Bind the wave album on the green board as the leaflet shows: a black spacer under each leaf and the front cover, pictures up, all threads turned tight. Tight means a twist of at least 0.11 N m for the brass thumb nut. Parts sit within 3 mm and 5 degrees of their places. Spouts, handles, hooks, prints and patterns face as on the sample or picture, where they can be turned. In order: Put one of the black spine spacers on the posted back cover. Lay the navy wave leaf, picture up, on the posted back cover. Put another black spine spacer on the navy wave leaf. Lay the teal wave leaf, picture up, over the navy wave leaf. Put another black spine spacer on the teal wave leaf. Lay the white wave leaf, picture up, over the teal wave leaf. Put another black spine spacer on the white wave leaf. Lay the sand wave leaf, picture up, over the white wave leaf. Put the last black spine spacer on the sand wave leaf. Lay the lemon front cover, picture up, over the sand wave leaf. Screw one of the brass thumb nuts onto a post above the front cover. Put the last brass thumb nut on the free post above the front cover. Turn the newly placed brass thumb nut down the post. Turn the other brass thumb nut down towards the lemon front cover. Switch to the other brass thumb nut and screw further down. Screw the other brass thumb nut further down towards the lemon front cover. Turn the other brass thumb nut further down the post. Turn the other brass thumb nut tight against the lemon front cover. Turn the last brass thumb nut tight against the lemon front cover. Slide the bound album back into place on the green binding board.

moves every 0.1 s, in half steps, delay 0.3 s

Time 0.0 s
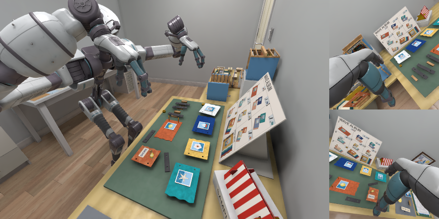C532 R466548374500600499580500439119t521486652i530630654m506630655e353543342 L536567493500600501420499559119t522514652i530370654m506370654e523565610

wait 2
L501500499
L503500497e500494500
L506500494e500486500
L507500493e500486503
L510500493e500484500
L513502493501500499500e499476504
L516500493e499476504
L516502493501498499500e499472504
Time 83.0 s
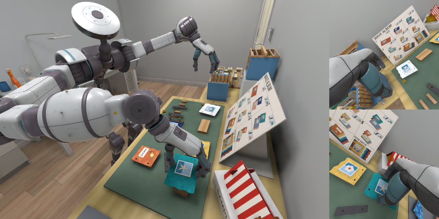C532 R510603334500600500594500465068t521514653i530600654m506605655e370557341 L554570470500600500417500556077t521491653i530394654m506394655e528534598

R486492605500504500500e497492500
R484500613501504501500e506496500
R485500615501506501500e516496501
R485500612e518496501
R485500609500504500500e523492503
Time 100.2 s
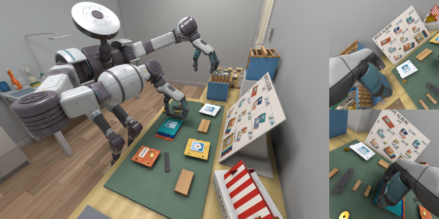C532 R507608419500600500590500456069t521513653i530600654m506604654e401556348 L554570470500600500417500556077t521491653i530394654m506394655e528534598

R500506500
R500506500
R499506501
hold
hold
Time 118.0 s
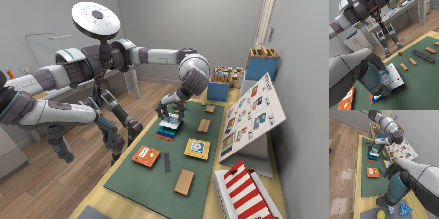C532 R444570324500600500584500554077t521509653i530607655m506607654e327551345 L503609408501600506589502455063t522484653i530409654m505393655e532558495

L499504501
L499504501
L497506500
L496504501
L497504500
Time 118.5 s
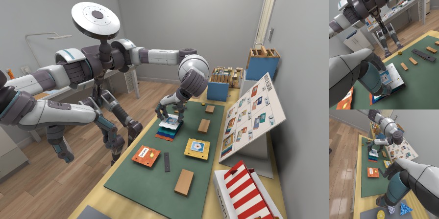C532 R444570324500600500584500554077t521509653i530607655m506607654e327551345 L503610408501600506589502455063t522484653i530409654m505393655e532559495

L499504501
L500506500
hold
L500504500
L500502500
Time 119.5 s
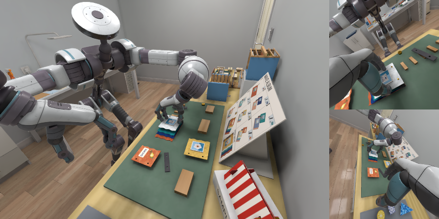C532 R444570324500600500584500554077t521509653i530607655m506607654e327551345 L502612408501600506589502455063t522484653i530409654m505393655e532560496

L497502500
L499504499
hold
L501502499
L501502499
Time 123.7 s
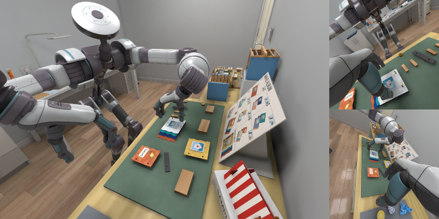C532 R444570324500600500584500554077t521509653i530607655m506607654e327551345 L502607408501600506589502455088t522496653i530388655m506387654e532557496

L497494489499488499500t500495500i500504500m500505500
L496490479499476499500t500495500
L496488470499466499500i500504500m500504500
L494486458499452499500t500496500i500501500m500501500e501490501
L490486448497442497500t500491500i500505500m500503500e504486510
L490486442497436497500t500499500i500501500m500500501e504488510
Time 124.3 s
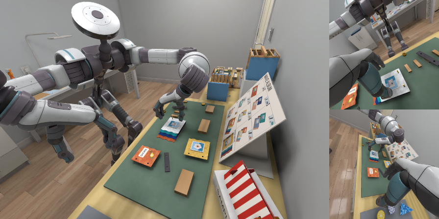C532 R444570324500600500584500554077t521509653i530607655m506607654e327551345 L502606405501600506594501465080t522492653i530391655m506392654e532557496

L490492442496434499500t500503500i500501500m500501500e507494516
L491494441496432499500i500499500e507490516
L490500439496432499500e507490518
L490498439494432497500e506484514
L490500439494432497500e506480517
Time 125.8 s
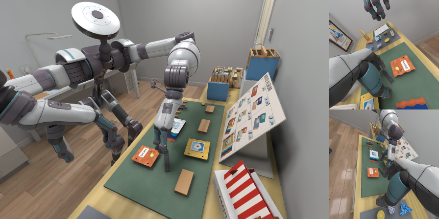C532 R444570324500600500584500554077t521509653i530607655m506607654e327551345 L496604361500600502524498597077t522491653i530394655m506394654e529536494

L497508483499480499500
L497506489499488499500
hold
hold
hold
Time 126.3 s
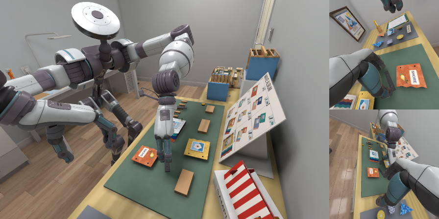C532 R444570324500600500584500554077t521509653i530607655m506607654e327551345 L495607354500600500497500600077t522491653i530394655m506394654e523527487

L503510497
L506520491500498500500
L506532486500496500500
L508538483500494500500e493516482
L506540486e493516482
L503536494
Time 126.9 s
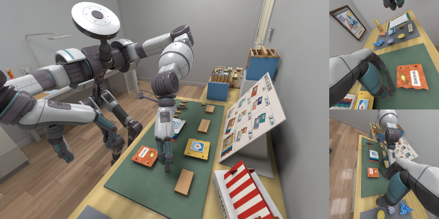C532 R444570324500600500584500554077t521509653i530607655m506607654e327551345 L495609353500600500495500600077t522491653i530394655m506394654e522528485

L501528499
L500522500
L501516499
L500512500
hold
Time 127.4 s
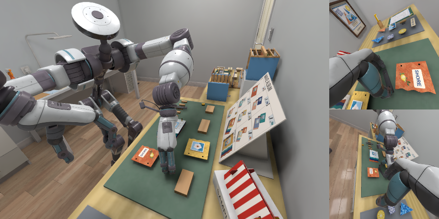C532 R444570323500600500584500554077t521509653i530607655m506607654e327551345 L497618350500600500492500600077t522491653i530394655m506394654e522532482

Lt499499500
hold
hold
L500506500t500499501m500499501
hold
L500504500
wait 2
Lt500500499i500501500m500502500
Lt500497500i500505500m500505500
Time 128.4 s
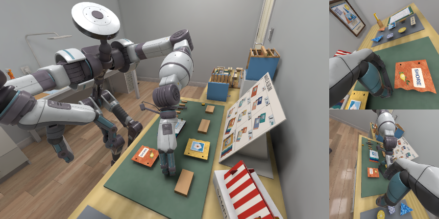C532 R444570324500600500584500554077t521509653i530607655m506607654e327551345 L497619350500600500492500600077t521490654i530394655m506394655e521533481

Lt500493500i500508500m500509500
L500504500t500490500i500510500m500512500
Lt500489500i500512500m500511500
Lt500501500m500505500
Lt501500500i500501500m500501500
Lt501495499i500503499m500500499
Lt501489500i500505499m500502499
Lt501486499i500507499m500503499
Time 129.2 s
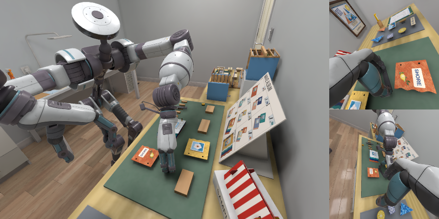C532 R444570324500600500584500554077t521509653i530607655m506607654e327551345 L497619350500600500492500600064t521489653i530402655m506407655e522533482

hold
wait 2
L500502500
L500498500
L500492500
L500482500
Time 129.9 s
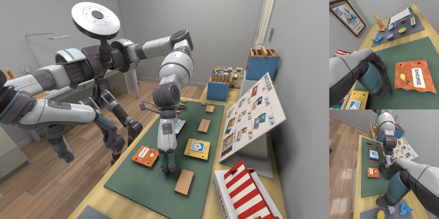C532 R444570324500600500584500554077t521509653i530607655m506607654e327551345 L497619350500600500492500600062t521487653i530401655m506410654e522533482

L500472500e497480506
L500466500
L500464500
L500466500
L503474500
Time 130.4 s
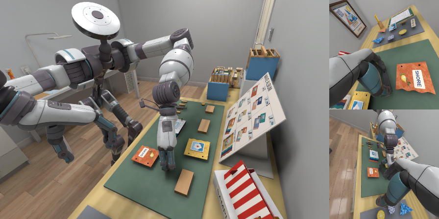C532 R444570324500600500584500554077t521509653i530607655m506607654e327551345 L497615350500600500492500600061t520487653i530400655m506410654e522531482

L501484499
L500492500
hold
hold
hold
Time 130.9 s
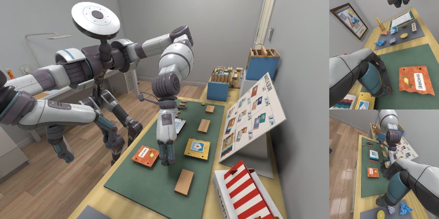C532 R444570324500600500584500554077t521509653i530607655m506607654e327551345 L497608350500600500492500600061t520487653i530400655m506410654e521528483

L501498507500496500500
L504494516500492500500e500476511
L507486532500486500500
L512482548500480500500
L516486569500470500500
L522486586501460499500e510444558
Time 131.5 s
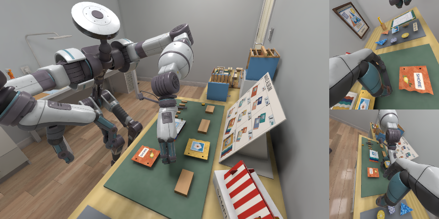C532 R444570323500600500584500554077t521509653i530607655m506607654e327551345 L497607352500600500489500599061t520487653i530400655m506410654e522526485

L526492605501452499500e510442566
L527496617501448499500e513448575
L530498623500446500500e530490580
L530500623503446500500e532506576
L530502614503448500500e524500569
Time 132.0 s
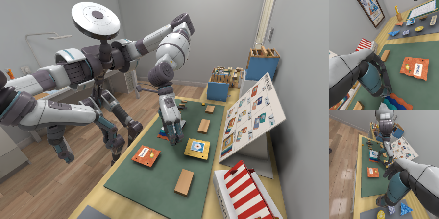C532 R444570323500600500584500554077t521509653i530607655m506607654e327551345 L502604373500600499457501590061t520486653i530400655m506410654e524514498

L526500605503452500500
L522500592503458500500e520514554
L519504583503462500500e521526547
L519508572503468500500
L516508561503474500500
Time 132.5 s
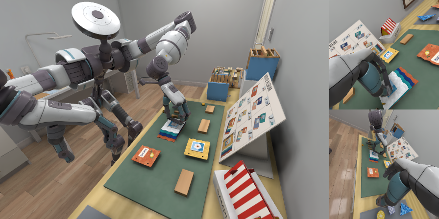C532 R444570324500600500584500554077t521509653i530607655m506607654e327551345 L508604402500600498422501563061t520486653i530400655m506410654e530512517

L512510548504478499500
L507510535504484499500
L506508523503488500500
L504506516
hold
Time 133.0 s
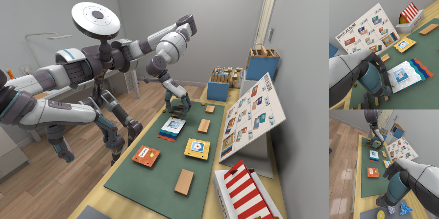C532 R444570324500600500584500554077t521509653i530607655m506607654e327551345 L511606418500600499409501542061t520486653i530400655m506410654e534516528

hold
hold
hold
L500500500500498500500
hold
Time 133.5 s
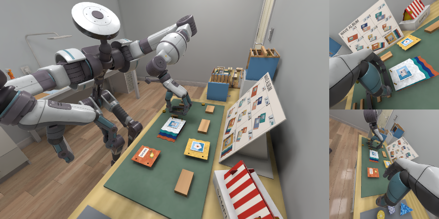C532 R444570324500600500584500554077t521509653i530607655m506607654e327551345 L511607421500600500408500539061t520486653i530400655m506410654e535516529

hold
L497502492500502500500e496494490
L494504486
L491504480500502500500
L491504480500502500500
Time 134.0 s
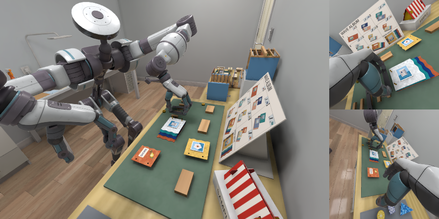C532 R444570324500600500584500554077t521509653i530607655m506607654e327551345 L511607421500600500407500538061t520486653i530400655m506410654e534516529

L494506483
L496506487500502500500
L499506493
L499504496
hold
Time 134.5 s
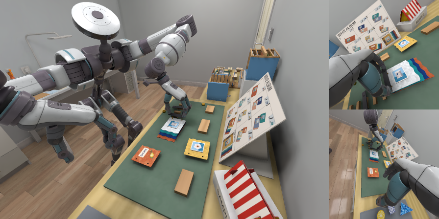C532 R444570324500600500584500554077t521509653i530607655m506607654e327551345 L510608417500600500408500539061t520486653i530400655m506410654e534516524

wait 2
L501502501
L501504501
L503506500
L503504500
L503504500
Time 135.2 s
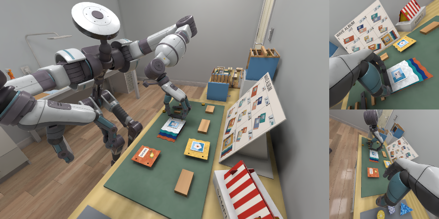C532 R444570324500600500584500554077t521509653i530607655m506607654e327551345 L510609416500600500408500540061t520486653i530400655m506410654e534517523

L503504500
L503504500
L500504500
L500506500
hold
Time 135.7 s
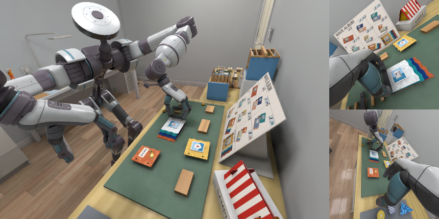C532 R444570324500600500584500554077t521509653i530607655m506607654e327551345 L510610416500600500408500540061t520486653i530400655m506410654e534518523

L500504500
hold
hold
hold
L500502500
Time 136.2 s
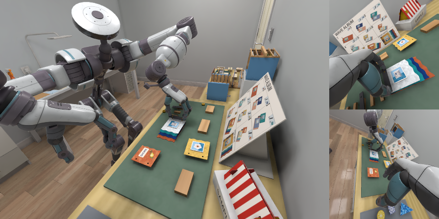C532 R444570324500600500584500554077t521509653i530607655m506607654e327551345 L510611416500600500408500540061t520486653i530400655m506410654e534518523

L500506500
L500508500
L500508500
Le499496499
hold
hold
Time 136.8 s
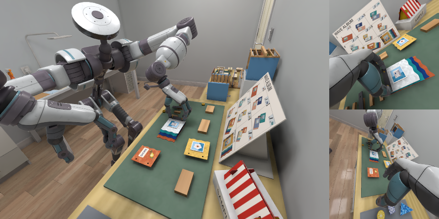C532 R444570324500600500584500554077t521509653i530607655m506607654e327551345 L510612416500600500408500540061t520486653i530400655m506410654e534519523

L500502500
L500506500
L500508500
L500506500
hold
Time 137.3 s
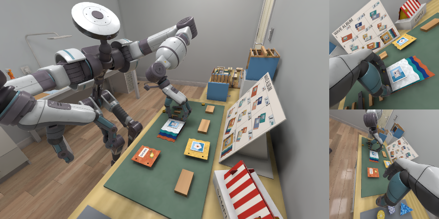C532 R444570324500600500584500554077t521509653i530607655m506607654e327551345 L510613416500600500408500540061t520486653i530400655m506410654e534519522

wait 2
Lt501490500i499508499m500499500
Lt501496500i499502500m500493501
Lt501502500i499496500m500486501
Lt501505500i500494500m500486500
Li500493500
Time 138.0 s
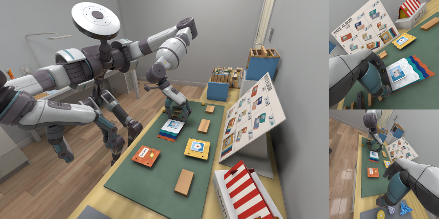C532 R444570324500600500584500554077t521509653i530607655m506607654e327551345 L510614416500600500408500540061t520486653i530400655m506410654e534519522

Li500497500m500496500
Lt500501500
hold
hold
L500496500
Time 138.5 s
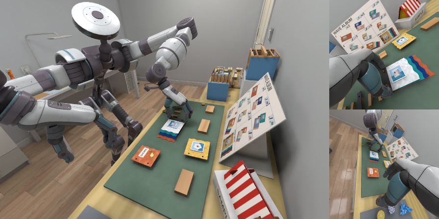C532 R444570324500600500584500554077t521509653i530607655m506607654e327551345 L510614416500600500408500540077t521491653i530393655m506393655e534519522

L500490500
L500484500
L499478501
L499472501
L500474500e494480506
L501482499
L500490500
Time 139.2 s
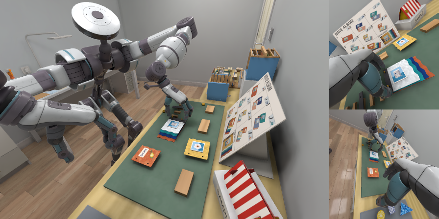C532 R444570324500600500584500554077t521509653i530607655m506607654e327551345 L510611416500600500408500540077t521491653i530393655m506393655e534518523

hold
hold
hold
L503496491
L506492483
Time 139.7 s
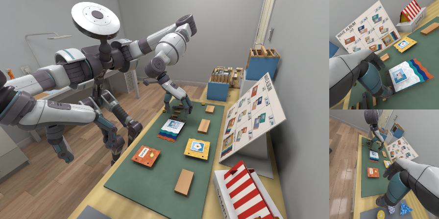C532 R444570324500600500584500554077t521509653i530607655m506607654e327551345 L510607416500600500408500540077t521491653i530393655m506393655e533515524

L511488466500498500500
L517484449
L522484426500496500500e486498446
L529488411500496500500e480500432
L533494398500494500500e478510422
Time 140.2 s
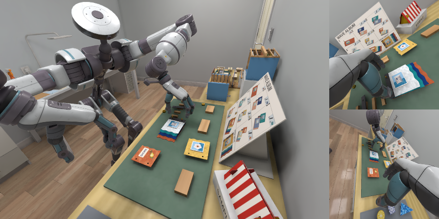C532 R444570324500600500584500554077t521509653i530607655m506607654e327551345 L512605412500600500408500539077t521491653i530393655m506393655e533515522

L535500394e477516421
L533502398499494499500e474516421
L532506408e477524429
L526510422499496499500e477524435
L524514433499496499500e480524446
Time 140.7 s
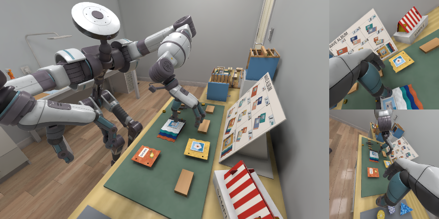C532 R444570323500600500584500554077t521509653i530607655m506607654e327551345 L521603388499600501407499536077t521491653i530393655m506393655e528517505

L517514446e483518458
L513516459496498499500
L510512473
L506510486
L504502493
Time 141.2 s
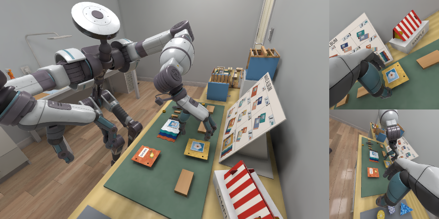C532 R444570323500600500584500554077t521509653i530607655m506607654e327551345 L527606370500600501405499533077t521491653i530393655m506393655e523523489

L500502497500500500500
hold
hold
hold
L501504496
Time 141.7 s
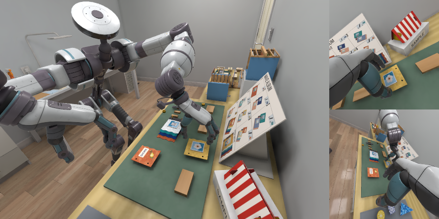C532 R444570324500600500584500554077t521509653i530607655m506607654e327551345 L528607367500600500405500532077t521491653i530393655m506393655e522525486

L503510491500502500500
L506522489500504500500
L507528487500504500500
L506528491
L501524496e497508492
L500522500
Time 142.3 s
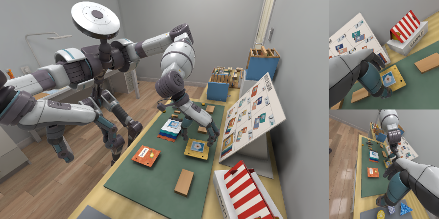C532 R444570324500600500584500554077t521509653i530607655m506607654e327551345 L529609366500600500406500533077t521491653i530393655m506393655e522527485

L500518500
L500512500
L500508500
hold
hold
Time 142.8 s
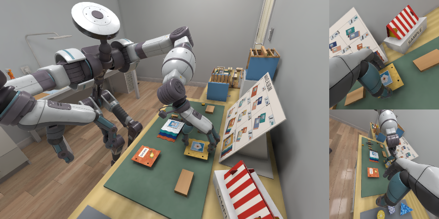C532 R444570324500600500584500554077t521509653i530607655m506607654e327551345 L529615365500600500406500534077t521491653i530393655m506393655e522530483

Lt500496500i500503500m500504500
Lt500492500i500507500m500507500
Lt500489500i500510500m500510500
Lt500488500i500512500m500512500
Lt500499500i500501500m500501500
Lt501494500i500501500m500502499
Lt501488499i500504499m500504499
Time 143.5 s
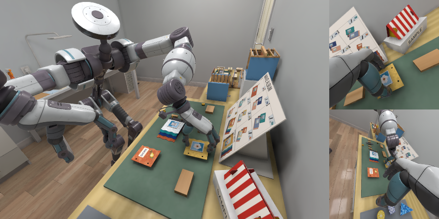C532 R444570324500600500584500554077t521509653i530607655m506607654e327551345 L530615365500600500406500534070t521488653i530399655m506397655e522530483

Lt501484499i500507499m500505499
Lt501485499
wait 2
L501504501
L501500501
L501494501
L500484500
L500474500
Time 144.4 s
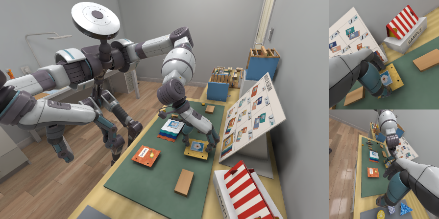C532 R444570324500600500584500554077t521509653i530607655m506607654e327551345 L529616365500600500406500534068t521488653i530401654m506397654e522530483

L500470500
L500468500e497480506
L500468500e497480506
L500474500e496482501
L500484500
